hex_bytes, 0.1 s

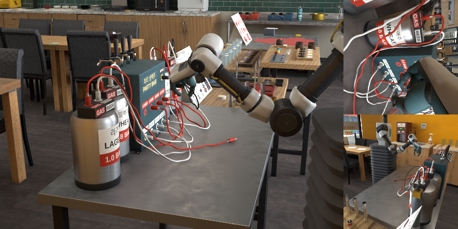R 42 375 1441, 17 82 55, -97 4 24, 11, tips 15 28 124, 15 65 125, 6 44 74, -10 41 66, -22 39 59. Base. Camera 630, 0 30 95, 100 0 0

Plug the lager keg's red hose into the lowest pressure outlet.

7737969308A27C68A4E24800800800800800800800800800800800800800800800800800800
